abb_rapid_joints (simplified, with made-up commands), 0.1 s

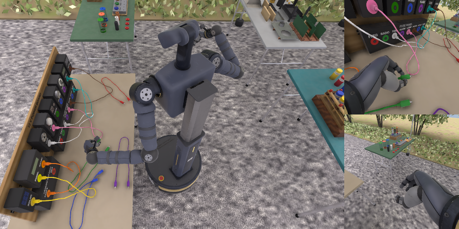R joints -19 51 46 128 74 -80 41, 407 -397 1117, 19 50 -85, 94 -34 0, 13, tips 15 27 124, 16 67 126, 6 43 74, -10 40 66, -22 39 60. L joints -38 12 58 97 88 -65 -18, 212 505 842, 34 -57 -75, -83 -56 5, 3, tips 16 -34 124, 16 -59 125, 6 -44 64, -10 -41 58, -22 -41 52. Torso joints 782. Base. Camera -515 529 2057, 43 -37 -82, -59 -80 6
T_ROB_R: MoveAbsJ [-19.2,50.9,46.3,128.4,73.8,-80.0,41.2], v10, fine, tool0;
T_ROB_R: g_MoveTo 13.1;
T_ROB_R: Set_thumb [15.1,27.2,123.9];
T_ROB_R: Set_index [15.6,67.4,125.8];
T_ROB_R: Set_middle [6.1,43.2,74.4];
T_ROB_R: Set_ring [-10.1,40.0,66.5];
T_ROB_R: Set_little [-21.7,39.3,60.1];
T_ROB_L: MoveAbsJ [-38.5,12.5,58.4,96.7,88.1,-65.4,-18.2], v10, fine, tool0;
T_ROB_L: g_MoveTo 3.2;
T_ROB_L: Set_thumb [15.8,-33.7,124.0];
T_ROB_L: Set_index [15.7,-59.5,125.1];
T_ROB_L: Set_middle [6.1,-44.1,64.2];
T_ROB_L: Set_ring [-9.6,-41.3,57.8];
T_ROB_L: Set_little [-21.7,-41.4,52.0];
Set_torso [781.9];
Set_base [0.0,0.0,0.0];

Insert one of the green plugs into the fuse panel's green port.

T_ROB_R: MoveAbsJ [-19.2,50.9,46.1,128.4,73.7,-79.9,41.3], v10, fine, tool0;
T_ROB_R: g_MoveTo 13.0;
T_ROB_R: Set_thumb [15.2,27.1,123.9];
T_ROB_R: Set_index [15.6,67.1,125.0];
T_ROB_R: Set_middle [6.0,43.2,74.5];
T_ROB_R: Set_ring [-10.2,40.1,66.2];
T_ROB_R: Set_little [-21.4,39.3,60.1];
T_ROB_L: MoveAbsJ [-40.5,9.4,56.8,109.1,70.4,-59.4,3.3], v500, fine, tool0;
T_ROB_L: g_MoveTo 0.0;
T_ROB_L: Set_thumb [16.4,-39.9,122.2];
T_ROB_L: Set_index [16.7,-53.1,123.1];
T_ROB_L: Set_middle [6.0,-44.1,64.0];
T_ROB_L: Set_ring [-10.6,-42.3,56.9];
T_ROB_L: Set_little [-21.2,-40.6,52.6];
Set_base [0.1,0.0,0.0];
